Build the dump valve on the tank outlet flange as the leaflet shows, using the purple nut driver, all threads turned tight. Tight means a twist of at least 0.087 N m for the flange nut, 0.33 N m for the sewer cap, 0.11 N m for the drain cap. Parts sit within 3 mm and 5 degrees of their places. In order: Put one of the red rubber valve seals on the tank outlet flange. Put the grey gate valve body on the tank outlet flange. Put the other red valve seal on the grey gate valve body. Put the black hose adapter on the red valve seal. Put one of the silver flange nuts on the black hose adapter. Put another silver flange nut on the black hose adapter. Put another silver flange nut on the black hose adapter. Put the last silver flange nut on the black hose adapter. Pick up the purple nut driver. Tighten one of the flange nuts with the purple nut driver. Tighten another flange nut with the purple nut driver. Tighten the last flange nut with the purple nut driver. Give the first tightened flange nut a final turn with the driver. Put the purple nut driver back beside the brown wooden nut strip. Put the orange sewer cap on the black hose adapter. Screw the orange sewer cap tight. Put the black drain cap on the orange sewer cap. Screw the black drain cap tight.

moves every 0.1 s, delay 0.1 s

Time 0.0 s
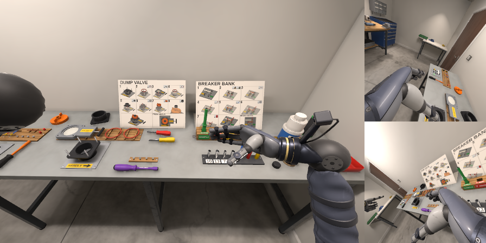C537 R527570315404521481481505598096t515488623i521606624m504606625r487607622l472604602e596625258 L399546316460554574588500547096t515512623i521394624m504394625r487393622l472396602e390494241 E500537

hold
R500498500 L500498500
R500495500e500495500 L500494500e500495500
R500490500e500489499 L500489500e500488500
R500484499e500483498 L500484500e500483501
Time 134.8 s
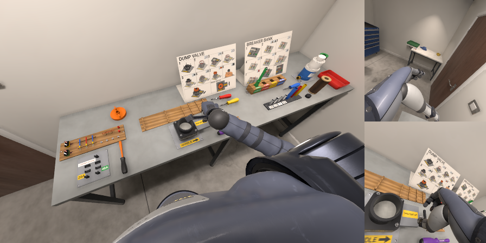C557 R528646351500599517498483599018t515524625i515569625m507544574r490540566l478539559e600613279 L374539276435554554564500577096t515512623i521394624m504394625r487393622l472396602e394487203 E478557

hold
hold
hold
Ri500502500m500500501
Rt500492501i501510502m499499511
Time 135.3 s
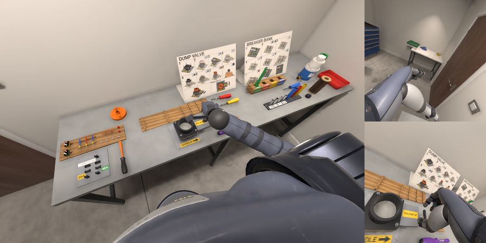C557 R528646351500599517498483599018t515524625i515569625m507544574r490540566l478539559e600613279 L374539276435554554564500577096t515512623i521394624m504394625r487393622l472396602e394487203 E478557

Rt500479502i501522502m498514535
Rt500470499i504529499m498542546
Rt501474497i506523497m500554536
Ri507513497m502542514
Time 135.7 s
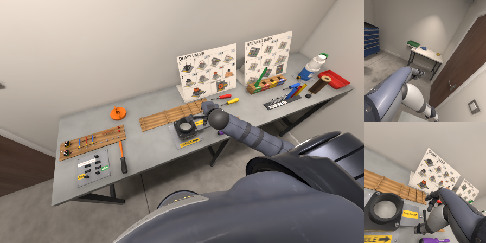C557 R528646351500599517498483599070t515499625i518597626m504571619r490540566l478539559e600613279 L374539276435554554564500577096t515512623i521394624m504394625r487393622l472396602e394487203 E478557

Rt500493498m502524501
Rm501511499
hold
Rm500502500
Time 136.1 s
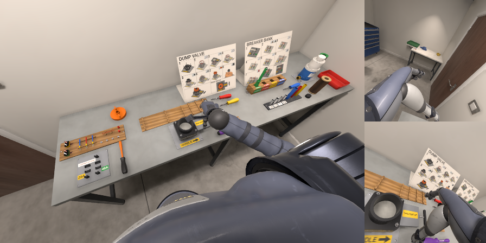C557 R528646351500599517498483599096t515488623i524603625m506605625r490540566l478539559e600613279 L374539276435554554564500577096t515512623i521394624m504394625r487393622l472396602e394487203 E478557

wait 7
R511504499502498499500t500508501i500498500m500497500
R523509499503496499500t500517501i500489500m500488500
R537514497504493497500t500516501m500488500
R546517497504489494500t500514500i500493499m500488500e544455489
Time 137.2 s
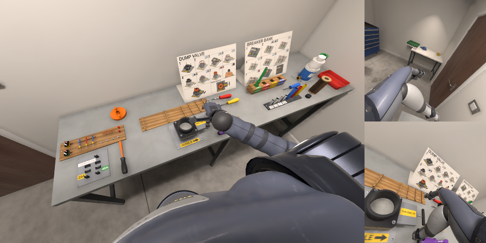C557 R531647350500598519496481598094t515493624i524600626m506604625r490540566l478539559e605609277 L374539276435554554564500577096t515512623i521394624m504394625r487393622l472396602e394487202 E478557

R549520497501486491500t500514500i500491499m500488500e541447498
R547523498496486489500t500507500i500489500m500488500e531449506
R538532500491488488500t500506500i500489500m500488500e516466513
R527539501488490488500i500495500m500495500
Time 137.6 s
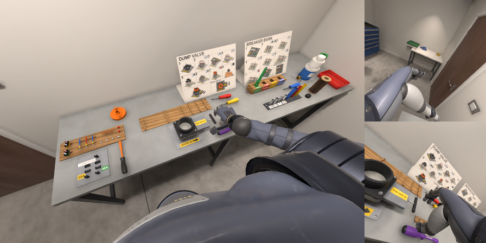C557 R550654349507597522477480595058t515513624i524586625m506586625r490540566l478539559e621589275 L374539276435554554564500577096t515512623i521394624m504394625r487393622l472396602e394487203 E478557

R514535501490494492500t500499500i500499500m500499500
R505526500494497496500t500504500i500498500m500498500r500500499
R500514499497499498500t500501500r500500499
Rt500504500i500497500
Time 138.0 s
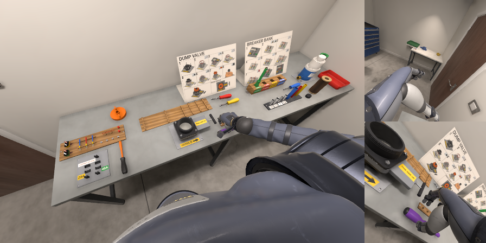C557 R561669349518598509464498593049t515515624i524579625m506579625r490540566l478539559e621588279 L374539276435554554564500577096t515512623i521394624m504394625r487393622l472396602e394487202 E478557

R500500500t500499500i500499500r500500501
Rt500499500
Rt500499500
hold
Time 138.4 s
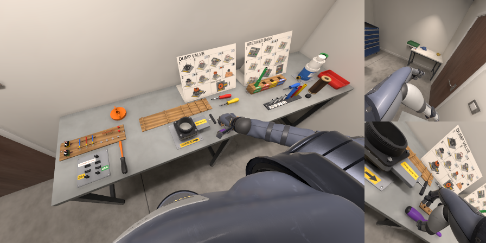C557 R561671349520598508463500593045t515517624i524577625m506577625r490540566l478539559e620589280 L374539276435554554564500577096t515512623i521394624m504394625r487393622l472396602e394487203 E478557

R500501500
R500507500
R500514500
R499519500
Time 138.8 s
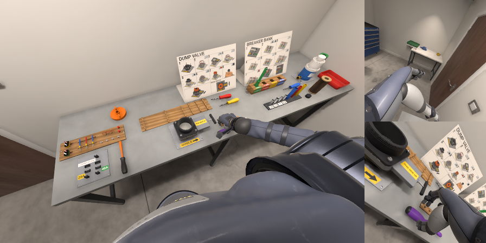C557 R561673349519598508463500593045t515517624i524577625m506577625r490540566l478539559e619590279 L374539276435554554564500577096t515512623i521394624m504394625r487393622l472396602e394487203 E478557

R499520500
R500518500
R500514500
R500512500
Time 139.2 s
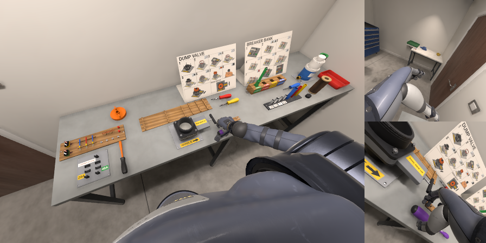C557 R561681349519598507463500593045t515517624i524577625m506577625r490540566l478539559e616596278 L374539276435554554564500577096t515512623i521394624m504394625r487393622l472396602e394487202 E478557

R499511500
R500507500
hold
hold
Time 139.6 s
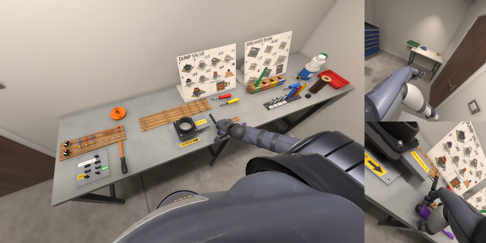C557 R561685349519598508463500593045t515517624i524576625m506577625r490540566l478539559e614599277 L374539276435554554564500577096t515512623i521394624m504394625r487393622l472396602e394487203 E478557

hold
Rt500504500i500496500m500496500
Rt500511500i500489500m500489500
Rt500504500i500498500m500498500r500500499
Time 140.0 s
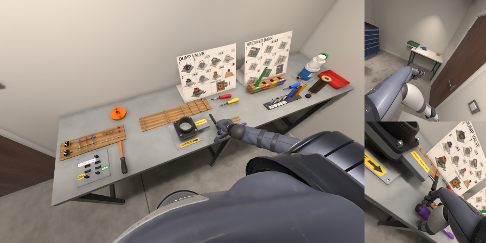C557 R561685349519598508463500593044t515517624i524576625m506576625r490540566l478539559e614599277 L374539276435554554564500577096t515512623i521394624m504394625r487393622l472396602e394487203 E478557

Rt500501500i500498500m500498500
Rt500503500i500496500m500496500
R500500500m500495500
Rt500504500
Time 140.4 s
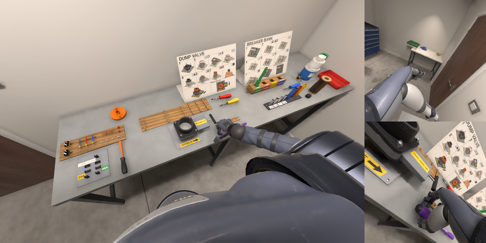C557 R561685349519598508463500593031t515523624i524569626m506569625r490540566l478539559e615599277 L374539276435554554564500577096t515512623i521394624m504394625r487393622l472396602e394487202 E478557

Rt500503499i500498499m500498499
Rt500505499i500497499m500497499r500500497l501501498
hold
Rt500506499m500497499r500500497l501500497
Rr500500497l500500498
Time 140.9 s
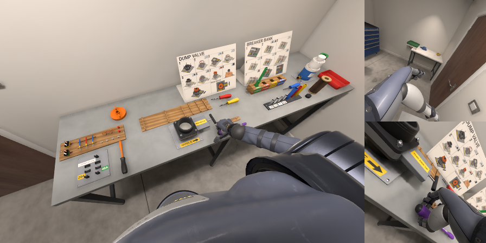C557 R561685349519598508463500593026t515526624i524566625m506567625r490540563l479540557e614599277 L374539276435554554564500577096t515512623i521394624m504394625r487393622l472396602e394487203 E478557

Rl500500498
hold
R500498500t501506499i499497499r500501498l500501498
R500496500
R500492500501500499500
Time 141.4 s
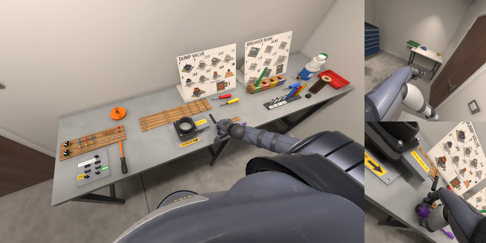C557 R561685349519598508464500593026t515526624i524566625m506567625r490540561l479540555e615599277 L374539276435554554564500577096t515512623i521394624m504394625r487393622l472396602e394487203 E478557

R501487500502500497500
R502482501502500494500
R502478501502500493500
R504474502503500492500
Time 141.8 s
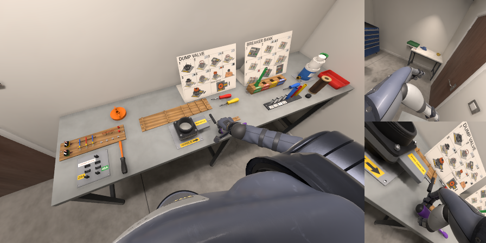C557 R561680349524597510463500593025t515526624i523566625m506567625r490541559l478541554e616597277 L374539276435554554564500577096t515512623i521394624m504394625r487393622l472396602e394487203 E478557

R507472502504500491500e506487507
R510471504504500490500e507485508
R512471505504500490500e507484508
R515471506504500490500
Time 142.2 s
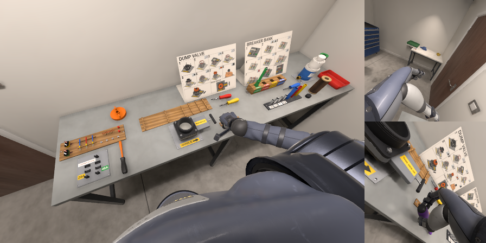C557 R564670350534593514463500593025t515526624i523566625m506566625r490541559l478541554e619591279 L374539276435554554564500577096t515512623i521394624m504394625r487393622l472396602e394487203 E478557

R517473507503500491500
R518476507
R520479508
R520482508
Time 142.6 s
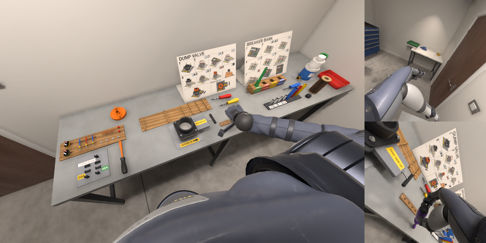C557 R571658353546587518463500593024t515526624i523566625m506565625r490541559l478541554e622582283 L374539276435554554564500577096t515512623i521394624m504394625r487393622l472396602e394487203 E478557

R519485507
R515489506
R511492505
R506495503
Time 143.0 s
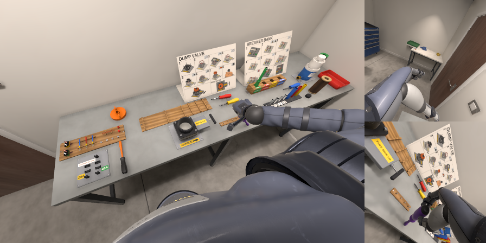C557 R580650356546587518463500593024t515526624i523566625m506565625r490541559l478541554e626567286 L374539276435554554564500577096t515512623i521394624m504394625r487393622l472396602e394487203 E478557

hold
hold
hold
Rt500511497i500494499m500497499r500501500
Rt500518495i499491498m500493498r500501499
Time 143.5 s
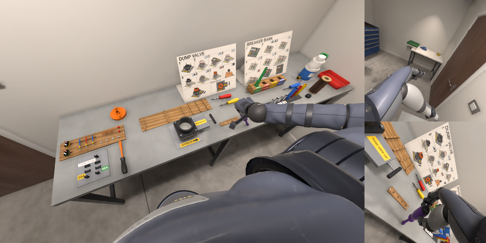C557 R581649357546587518463500593024t515526624i523566625m506565625r490541559l478541554e626564288 L374539276435554554564500577096t515512623i521394624m504394625r487393622l472396602e394487202 E478557

Rt501522493i499488497m499491497r500501498l500501499
Rt502522493i498487497m499490497l500501498
Rr499501498
Ri498487496
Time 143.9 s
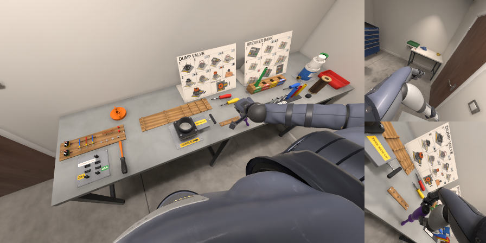C557 R581649357546587518463500593021t514529624i524566625m506564625r490542558l478541553e626564288 L374539276435554554564500577096t515512623i521394624m504394625r487393622l472396602e394487202 E478557

Rl500500499
hold
hold
R501492500499500502500
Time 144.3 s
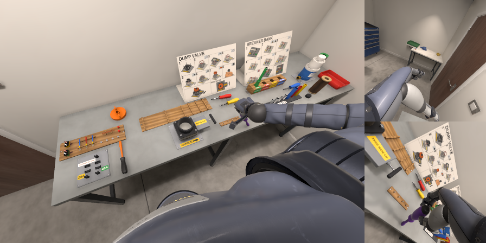C557 R581649357546587518463500593021t514528624i525565625m505563625r489543556l478542551e626564288 L374539276435554554564500577096t515512623i521394624m504394625r487393622l472396602e394487203 E478557

R501483500498500506500
R499474501497500509500e487424530
R499469500495500511500t504522492e482422522
R502471501496500510500e485439508
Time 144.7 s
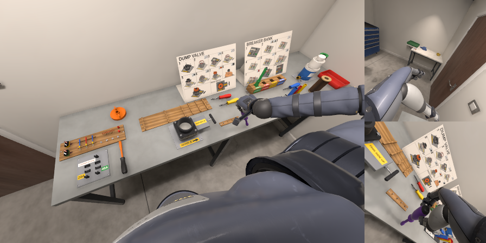C557 R581644357541590517463499593021t514528624i525565625m505563625r489543556l478542551e623545296 L374539276435554554564500577096t515512623i521394624m504394625r487393622l472396602e394487203 E478557

R503479499497500507500
R502489498498501504500
hold
hold
